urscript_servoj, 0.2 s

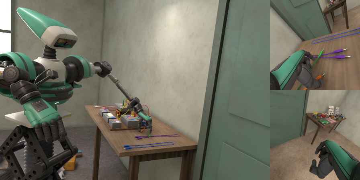R joints 57 104 -50 126 84 -51 51, 428 -354 268, 7 28 -96, 97 -25 -1, 10, tips 17 29 106, 18 65 108, 7 44 74, -10 40 66, -21 39 59. L joints 49 98 -89 89 -9 18 99, 378 547 21, 11 -12 -99, -99 10 -12, 47, tips 15 -4 123, 15 -89 124, 6 -43 74, -10 -40 66, -21 -39 59. Torso joints 308. Base. Camera 885 -832 545, -40 90 -16, 90 42 9
servoj([0.9936, 1.8165, -0.8683, 2.2047, 1.4698, -0.8948, 0.8934]) # right
rq_move(228) # right
set_thumb([0.017, 0.029, 0.106]) # right
set_index([0.018, 0.065, 0.108]) # right
set_middle([0.007, 0.044, 0.074]) # right
set_ring([-0.010, 0.040, 0.066]) # right
set_little([-0.021, 0.039, 0.059]) # right
servoj([0.8636, 1.7052, -1.5543, 1.5463, -0.1643, 0.3222, 1.7256]) # left
rq_move(130) # left
set_thumb([0.015, -0.004, 0.123]) # left
set_index([0.015, -0.089, 0.124]) # left
set_middle([0.006, -0.043, 0.074]) # left
set_ring([-0.010, -0.040, 0.066]) # left
set_little([-0.021, -0.039, 0.059]) # left
set_torso([0.308])
set_base([0.000, 0.000, 0.0000])

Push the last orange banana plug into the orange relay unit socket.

servoj([0.9934, 1.8158, -0.8681, 2.2054, 1.4675, -0.8946, 0.8953]) # right
set_index([0.017, 0.066, 0.108]) # right
set_middle([0.007, 0.044, 0.073]) # right
set_little([-0.022, 0.039, 0.060]) # right
servoj([0.8476, 1.6833, -1.5387, 1.4748, -0.1712, 0.4350, 1.7745]) # left
rq_move(162) # left
set_thumb([0.016, -0.014, 0.111]) # left
set_index([0.016, -0.078, 0.109]) # left
set_middle([0.006, -0.044, 0.074]) # left
set_ring([-0.010, -0.041, 0.066]) # left
set_base([0.000, 0.000, -0.0001])
